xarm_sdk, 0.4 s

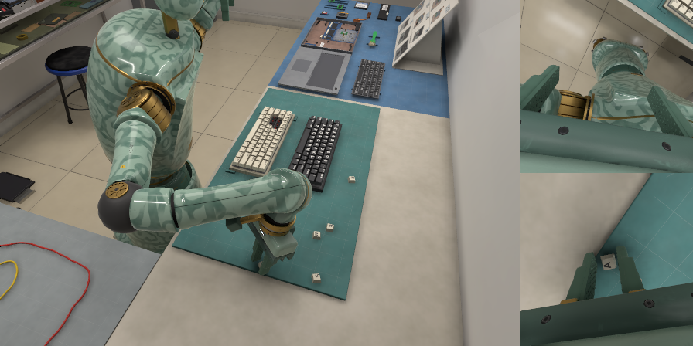R 451 -536 30, -21 -12 -97, -53 85 1, 26. L 301 176 292, 0 0 -100, 0 -100 0, 110. Base. Camera 479 -936 697, -5 71 -70, 100 7 0
right.set_servo_cartesian([450.9, -536.4, 29.9, 179.5, -14.1, -148.1])
right.set_gripper_position(201)
left.set_servo_cartesian([300.8, 175.8, 292.3, 179.9, 0.1, 0.1])
left.set_gripper_position(850)
base.move(0.0, 0.0, 0.0)

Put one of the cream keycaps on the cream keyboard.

right.set_servo_cartesian([451.1, -536.7, 29.5, 180.0, -14.3, -148.2])
right.set_gripper_position(92)
left.set_servo_cartesian([300.7, 176.1, 292.2, 179.9, 0.1, 0.1])
